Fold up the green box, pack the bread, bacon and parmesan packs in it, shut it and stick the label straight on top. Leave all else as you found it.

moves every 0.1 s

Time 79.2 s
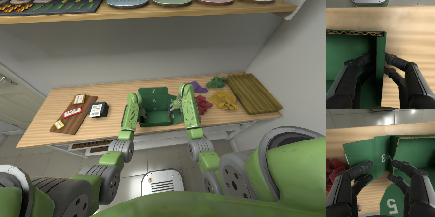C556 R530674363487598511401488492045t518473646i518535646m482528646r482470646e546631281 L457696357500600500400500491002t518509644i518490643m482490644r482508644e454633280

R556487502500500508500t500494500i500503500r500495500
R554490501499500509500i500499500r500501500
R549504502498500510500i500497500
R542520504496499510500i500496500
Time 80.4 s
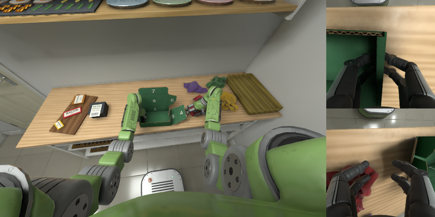C556 R559685365462593501408462492050t518467646i518533647m482533647r482467646e561629291 L457696357500600500400500491002t518509644i518490643m482490644r482508644e454634280

hold
R500499499
hold
hold
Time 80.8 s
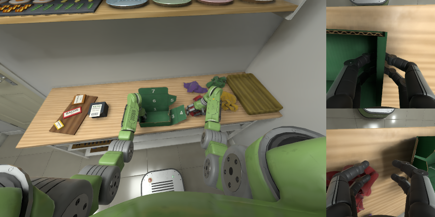C556 R559685365462593501408462492050t518467646i518533647m482533647r482467646e561629290 L457696357500600500400500491002t518509644i518490643m482489644r482508644e454633279

hold
R487491493501501499500
R475484489502503499500
R468480490502503499500
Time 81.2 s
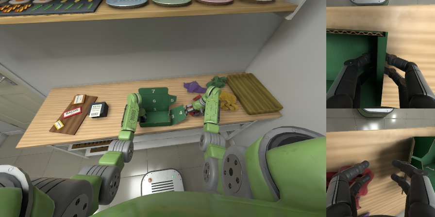C556 R554682363463593503407463494050t518467646i518533647m482533647r482467646e558630286 L457696357500600500400500491002t518509644i518490643m482489644r482508644e453633279

R467480493502502498500
R467481496502501497500
R466483497502500497500
R465486498501500497500
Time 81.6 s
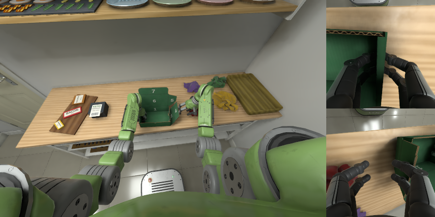C556 R541675362467594506406467494050t518467646i518533647m482533647r482467646e553631283 L457696357500600500400500491002t518509644i518490643m482489644r482508644e454633280

R464490497501500497500 Lt500475484i500537473
R463494496500500495500
R462498496500500494500
R462503497499500491500
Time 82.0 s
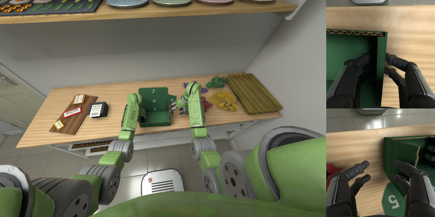C556 R526672361474596507404474494049t518467646i518533647m482533647r482467646e547631282 L457696357500600500400500491002t518509644i518490643m482489644r482508644e454633280

R464508497498499488500
R469517498497499487500
R475525498497499488500i500504501
R482532498497500489500i500506501
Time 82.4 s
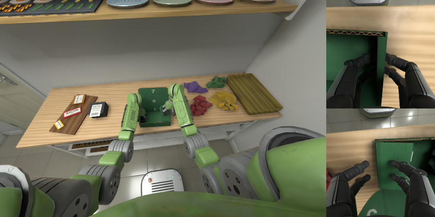C556 R513679360491600503401491494046t518467646i518529646m482532647r482467646e540630285 L457696357500600500400500491002t518509644i518490643m482490644r482508644e454633280

R488532498498500491500
R494521499499500494500i500505501
R499508499i500502501
Ri500499500
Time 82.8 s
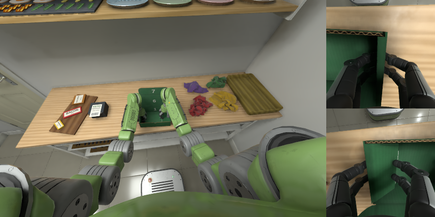C556 R510688360500600500400500494052t518467646i518535647m482533647r482467646e537630287 L457696357500600500400500491002t518509644i518490643m482490644r482508644e454633280

hold
R501500499t500502500i500497499r500502500
R502502499t500504501i500495500r500505501
R502505500i500495500r500505500
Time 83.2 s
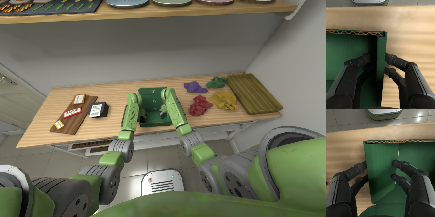C556 R510688360500600500400500494049t518469646i518533647m482533647r482468647e537631287 L457696357500600500400500491002t518509644i518490643m482489644r482508644e454634280

R503506500t500499500i500499500r500505500
R503506500t500506498i500491498m500491498r500509498
R503506500t500507498m500490498
R503506501r500507498
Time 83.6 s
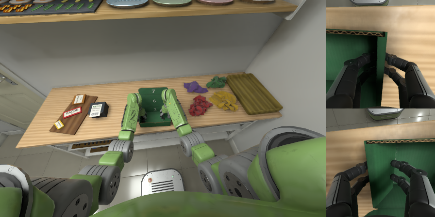C556 R511690361500600500400500494040t518473646i518529646m482529646r482474646e537631287 L457696357500600500400500491002t518509644i518490643m482489644r482508644e454633280

R503506501i500493499m500493499r500507499
R503506501t500506499i500491498m500491498r500510498
R503504500t500507499i500490498m500491498r500510498
R503502500t500508499i500490498m500490498r500511498
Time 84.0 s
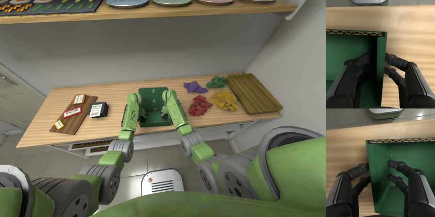C556 R513693361500600500400500494028t518479645i518522645m482523645r482479645e537632288 L457696357500600500400500491002t518509644i518490643m482490644r482508644e454633280

R503501499t500508498i500490498m500490498r500512497
R502500499t500508498i500489497m500489497r500512497
R502500499t500508498i500488497m500488497r500513497
R503501499t500508498i500486496m500486496r500513496
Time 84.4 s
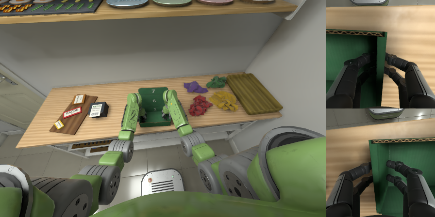C556 R514693361500600500400500494020t518483644i518519645m482519645r482484644e538632287 L457696357500600500400500491002t518509644i518490643m482490644r482508644e454633280

R503501499t500508497i500486495m500486495r500514495
R503502499t500509497i500484494m500484494r500515494
R503504499i500483494m500483494r500515494
R502506499t500510496i500481493m500481493r500516493
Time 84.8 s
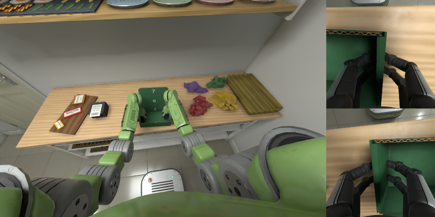C556 R514693361500600501400500494019t518484644i518519645m482519645r482485644e538632287 L458696357500600500400500491002t518509644i518490643m482489644r482508644e454633280

R502506499t500510496i500480492m500480492r500517493
Rt500511495i500479491m500479491r500518492
Rt500512495i500478491m500478491r500519492
Rt500513494i500477490m500477490r500521491
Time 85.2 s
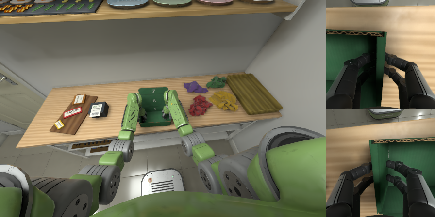C556 R514693362500600501400500494018t518485644i518518644m482519644r482485644e538632288 L457696358500600500400500491002t518509644i518490643m482490644r482508644e454633281

hold
R503501499t500514494i500475490m500475490r500523490
R502496499t500515493i500474489m500474489r500524489 Lt500475485i500538472m500536475
R502496499t500515493i500474488m500474488
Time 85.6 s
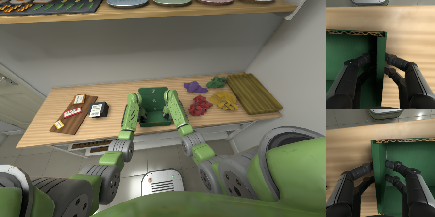C556 R515693362500600500400500494013t518486644i518516644m482516644r482487644e538632288 L457696357500600500400500491002t518509644i518490643m482490644r482508644e454633280

R500496499t500514493r500523488
Rt500516493i500478489m500478489r500525487
Rt500517492i500477488m500477488r500526486
Rt500518492i500476488m500476488r500527486
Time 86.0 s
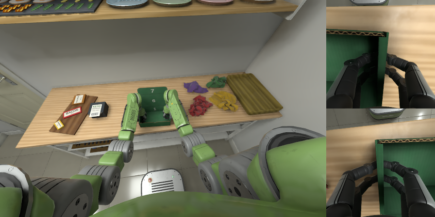C556 R515692361500600500400500494003t518490643i518510643m482510643r482491643e538632287 L457696357500600500400500491002t518509644i518491643m482490644r482508644e454633280

Rt500518491i500474486m500474486r500528485
Rt500519490i500473484m500473485r500529483
Rt500520489i500472483m500472483r500530482
Ri500471482m500471482r500530481 Lt500481489i500530481m500528483r500471482
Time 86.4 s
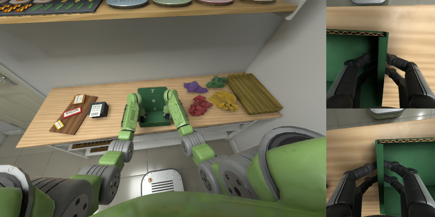C556 R515692361500600500400500494003t518491643i518510643m482510643r482491643e538632287 L457696357500600500400500491002t518509644i518491643m482490644r482508644e454633280

R499502499t500515492i500478488m500478488r500523487 Lt500493497i500511495m500511496r500489495
R499505498t500510495i500485493m500485493r500516492 Lt500501500i500500501m500500501r500500501
R499507498t500506497i500490496m500490496r500512495 Lt500501500i500499500m500499500r500501500
R499508499t500504499i500494498m500494498r500508498 Lt500501499i500498499m500498499
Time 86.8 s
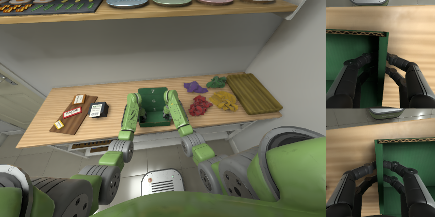C556 R515693361500600501400500494004t518490643i518510643m482510643r482490643e538632287 L457696357500600500400500491007t518512645i518489644m482488645r482511645e454633280

R499511499t500503499i500496499m500496499r500506498 Lt500501499i500498499m500498499r500501499
R499513499t500502500i500498500m500498500r500504499 Lt500505500i500494501m500494501r500506500
Rt500501500i500498499 Lt500514501i500486502m500487502r500515500
R500509498t500501500i500499499m500499499r500504499 Lt500521502i500480503m500481502r500522501
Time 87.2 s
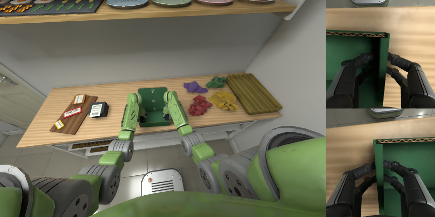C556 R514696362500600501400500494006t518489644i518511644m482511644r482490644e538632288 L457696358500600500400500491019t518518645i518483644m482483645r482517645e454633281

Rt500501500i500499500m500499500r500503500 Lt500521501i500478502m500478501r500522501
Ri500500501r500502500 Lt500519501i500478501m500478501r500520501
Rt500501500m500499500 Lt500517500i500479500m500479500r500518500
Rt500501500m500499500 Lt500517500i500480500m500480500r500518500
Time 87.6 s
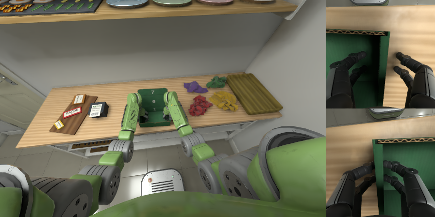C556 R515697361500600501400500494007t518488644i518512644m482512644r482489644e538633287 L457696357500600500400500491071t518544647i518457647m482457647r482543646e454633280

Rt500500499i500499499 Lt500517500i500481500m500481500r500519500
Rt500500499 L500499498t500514500i500486500m500486500r500515500
Lt500508500
Rt500500501m500500499r500502500
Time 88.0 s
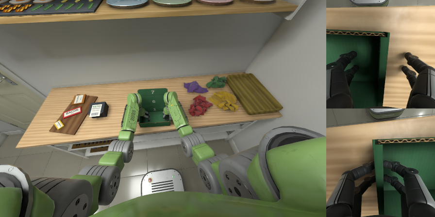C556 R515697361500600501400500494008t518488644i518512644m482512644r482489644e538633287 L457696357500600500400500491108t518562647i518438647m482438647r482562646e454634279

Ri500500501
Rt500502500i500499500m500498500r500503499
Rt500501499i500499500m500499500r500502499 L500490499
R500499498t500500499i500500499m500500501r500500499 L501474499500501500500
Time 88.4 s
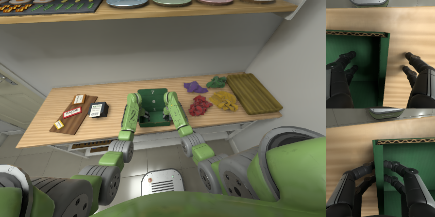C556 R515697361500600500400500494007t518488645i518512644m482512644r482489644e538633287 L457695357500600500400500491110t518563647i518437647m482437647r482563646e454633279

R500499497t500498500i500501500m500501500r500499500 L502462500500502500500
R500498497t500498500i500502500m500502500r500498500 L503459499
R500490498t500497500i500502500m500503500r500497500 L509465498500501500500
R500477498t500497500i500503500m500503500r500497500 L519476497501501500500
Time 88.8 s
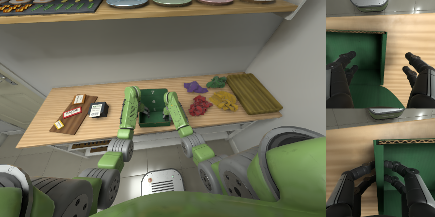C556 R515696360500600500400500494012t518486644i518514644m482514644r482487644e538633286 L459680357500600501400500493110t518563647i518437647m482437647r482563646e455631280

R501467498t500490501i500510501m500510501r500489501 L529487496502501500500
R502464499t500484502i500517502m500517502r500483502 L536494495503500500500
R506466500500500501500t500480502i500521502m500521502r500478502 L538500495503500500500
R511470502t500479501i500522501m500522501r500478501 L534506495502500500500
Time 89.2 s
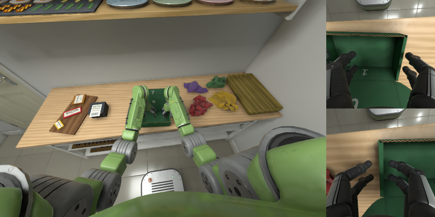C556 R515682360500600501400500494042t518470646i518529646m482529646r482471646e539630286 L473677356500600504400500494110t518563647i518437647m482437647r482563646e460631279

R518477504501500502500t500482500i500519500m500519500r500481500 L525516496
R525484506502500503500t500489500i500513500 L513527498499500500500
R531488507503501504500 L504537499497500499500
R533490507503501504500r500497500e514496498 L500540499496500499500e499503503
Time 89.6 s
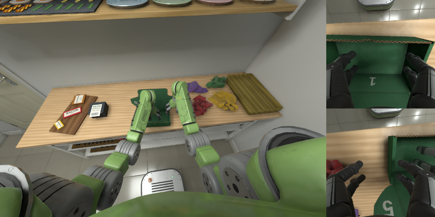C556 R525674363495600504400495494078t518453646i518547646m482547646r482454646e542629286 L479687355499600502400500494110t518563647i518437647m482437647r482563646e462633279

R534491507504500504500t500499500 L499536499
R534491507504500504500 L499528499499500500500
R534490508504500504500 L500518499
R534490508503500504500
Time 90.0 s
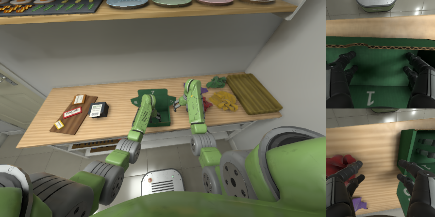C556 R539671367489599509401489494079t518452647i518548646m482548646r482452646e548628286 L480698356500600500400500494110t518563647i518437646m482437646r482564646e462633281

R527493507503500504500 Lr500499501
R513498505 Lr500498501
R503500502
hold
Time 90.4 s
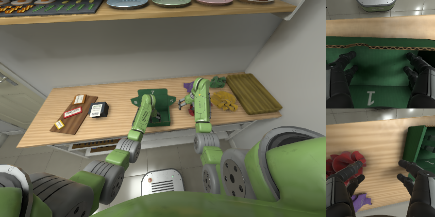C556 R546669369485598512401486494080t518452647i518548646m482548646r482452646e551627288 L479698356500600500400500494111t518564646i518437646m482437646r482565646e462633282

hold
R496500522498500500500 Lt501498500r500497501
R494499544496500501500
R495497557496500502500 Lt501498501r500496502
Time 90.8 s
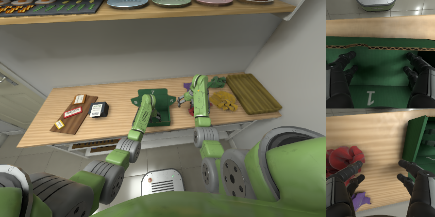C556 R545669378485598509401485494080t518452647i518548646m482548646r482452646e551623298 L479697357500600501400500494111t519564646i518437646m482437646r482564646e462633282

R495497555496500502500 Lt500498501
R486496539
R477496519499500501500
R475499497 Lr500495502
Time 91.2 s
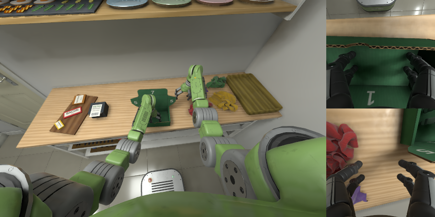C556 R541668393483598504402483495080t518452647i518548646m482548646r482452646e550612314 L479697356500600500400500494111t519564647i518437646m482437646r482565646e462633281

R481499483 Lt500497501
R489502471502500500500
R495503467502500501500 Li500501501r500494501
R493505466502500502500 Lt499498500
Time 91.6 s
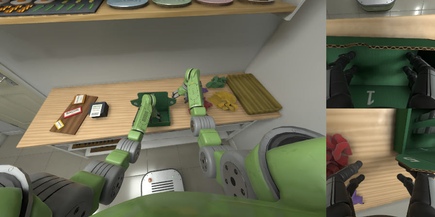C556 R534668383482598506402482494079t518452647i518547646m482548646r482452646e548620304 L480697356500600501400500494111t519563647i518436646m482436646r482564647e462633281

R488505467502501503500 Lm500501501
R480503469502500503500
R475501473502500502500i500503500 Lt499497500
R471499481502500502500i500504500 Lr500493502
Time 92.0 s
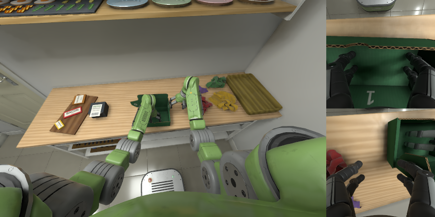C556 R527669371478597510402479495077t518452647i518545647m482547646r482452646e546628290 L479697356500600501400500494111t518563646i518436647m482436647r482564646e462633281

R470499491503500503500
R469500506503500503500i500501500m500509500 Lt500498501
R473500521503500502500m500509500 Li500501501m500501500
R479502531502500502500i500499500m500508500 Lr500492502
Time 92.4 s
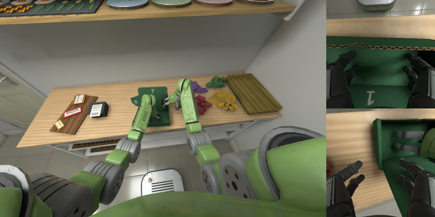C556 R516669372475596515403476495081t518452647i518549647m482544647r482452646e543629290 L479697357500600501400500494110t518562647i518436647m482436647r482564646e462633282

R486505532502500502500m500508500 Li500502501
R494504522m500508500 L499511496m500502500
R499501507501501500500
R504497487501501498500
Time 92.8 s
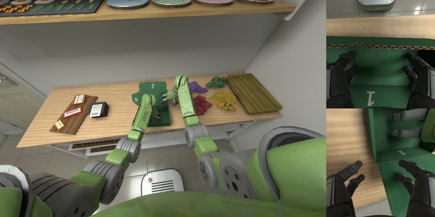C556 R512670381473595516404474494080t518452647i518548647m482548647r482452646e542626297 L479697357500600500400500494110t518562647i518436647m482437647r482563647e462633282

R509495471501501497500m500506500 Lt500499501r500492502
R517497466500500497500
R525500471m500501500 Li500503501
R533502484 Lt501500500
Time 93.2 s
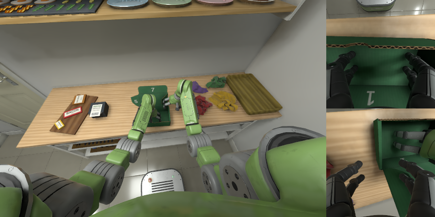C556 R519669369476596517403477494080t518452647i518548647m482553647r482452646e545631286 L480697357500600500400500494110t518562647i518436647m482437646r482563647e462633282

R535502495m500498500
R523500500m500496500
R509501499m500496500
Rm500497500 Lt500501500m500501501
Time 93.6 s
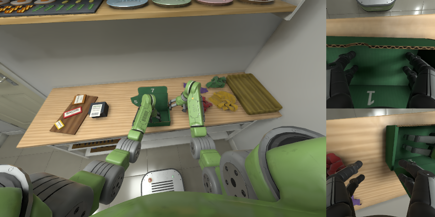C556 R528669368476596516403477494080t518452647i518548647m482550647r482452646e547631284 L479697357500600500400500494110t519562647i518436647m482437646r482563647e462633282

Rm500498500 Li500504501
R500500497500500499500t500496500i500503500m500502500r500496500 L498507496
R502502482500500496500t500491500i500509500m500508500r500491500 L499490495502500500500
R502503466500500493500t500486500i500514500m500514500r500486500 L499468495504501500500t500501499r500492501
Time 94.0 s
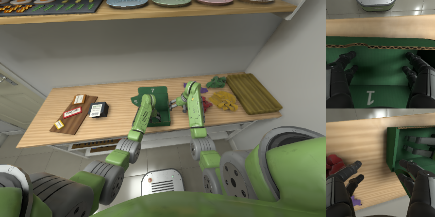C556 R529670364479596516402479494087t518448647i518551647m482551647r482449647e547632280 L479697355500600501400500494109t519563647i518438647m482438647r482559648e462634279

R493503463500500492500i500512500m500512500r500488500 L499449496507501500500i500501500m500499500r500499500
R481501471500500493500 L498445494507500500500i500498500r500505499
R466502484500500494500 L492451494506500500500i500497499r500507498
R456503494499500495500e486495506 L483458498505500500500r500505499e498497499
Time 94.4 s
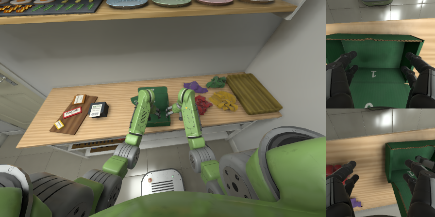C556 R522671353488598517401489494109t519437647i518563647m482563647r482437647e545634272 L478676354500599511400500495109t519563646i518438647m482437647r482560647e461634275

R451504500498500495500 L468475503503500498500
R451504501498500495500 L455489508501500497500
R452503499499500496500 L447498508499500497500
R454504498499500496500 L446499508500500497500
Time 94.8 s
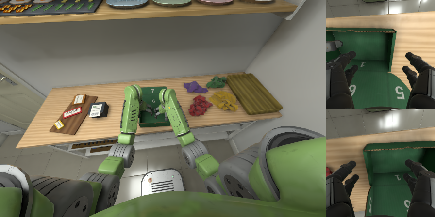C556 R503673353496599514400497495109t519437647i518563647m482563647r482437647e537631276 L462670356503599513400504495110t519563646i518437646m482437647r482563647e455633275

R465512499498500497500 L447499506500500496500
R477523502497500498500 L447498506500500497500
R491535505495499499500 L448499507500500497500
R499542508494499500500 L449499509500500497500
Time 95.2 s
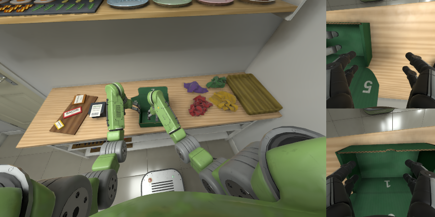C556 R492681354500600509400501494109t519437647i518563647m482563647r482437647e531631283 L440670360509599513401510495110t519563646i518437646m482437647r482563647e446631279

R504543509493500501500 L449500509500500497500
R504539508493500501500 L452500507500500497500
R503529504 L469499503
R502520501499500500500
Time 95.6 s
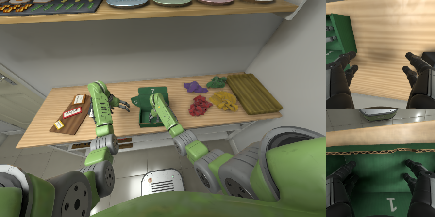C556 R493697357500600500400500494109t519437647i518563647m482563647r482437647e530631288 L422670362514598513401515495110t519563646i518437646m482437647r482563647e437627283

R502512498 L500498498
Rr500502501
hold
Rr500503501
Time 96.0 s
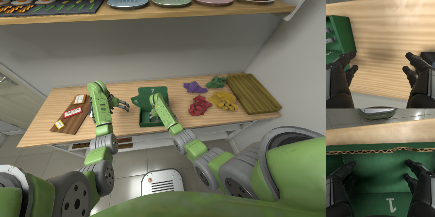C556 R492698359500600501400500494110t519437646i518563646m482563647r482435646e528630291 L421670363513598513401514495110t519563646i518437646m482437647r482563647e436627285

hold
hold
Rr500504501 L501500501
Rt500501501 L501501502
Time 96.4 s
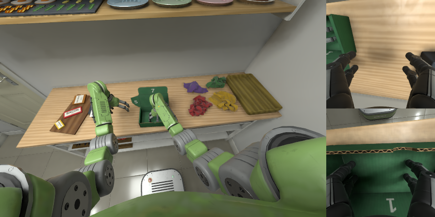C556 R492697359500600501400500494110t519437646i518563646m482563647r482435646e529630291 L421670364513598513401514495110t519563646i518437646m482437647r482563647e437627285

hold
hold
Rr500505502
hold
L500499510499500499500t500504500i500496500m500496499r500504500
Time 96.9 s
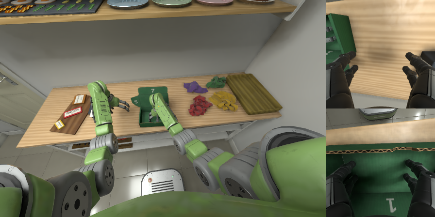C556 R492697359500600501400500494110t519437647i518563646m482563647r482436647e529630291 L421670364513598513401514495111t519563646i518437646m482437647r482563647e437627285

Rr500506501 L499498531497500499500t500509501i500490500m500490499r500510500
Rt500501500i500500501 L499497547496500498500i500490500m500490500r500510500
Rm500499500r500506501 L498497551497500498500t500506500m500493500
L500497545497500498500
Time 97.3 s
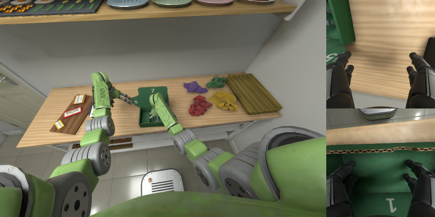C556 R492697358500600500400500494110t519437646i518563646m482563646r482436646e529630290 L421669381516598507402517494126t519573647i518426646m482426647r482574647e433614301

L512496531
Rt499502501r500507502 L523497515500500500500
L525500497
L519500484501500500500
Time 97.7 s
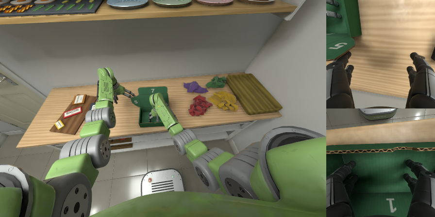C556 R492697358500600500400500494110t519437647i518563646m482563646r482436646e529630290 L428668385517598506402517494126t519574646i518426646m482426647r482574647e435606308

Rr500507502 L513503472501500499500
L508504467502500498500
Rr500507501 L510505466502500498500
L516505469502500498500
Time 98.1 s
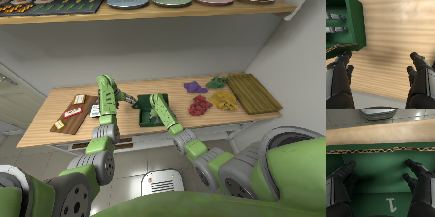C556 R492697358500600500400500494110t518437647i518563647m482563646r482436646e529630291 L433669373518598510402519494126t519574646i518428647m482426647r482574647e439621295

Rr500508501 L524504472502500497500
Rr500508502 L529503475502500497500i500496499
L531501484502501498500i500494498
Rm500499501 L531500495503501498500i500494498m500495498
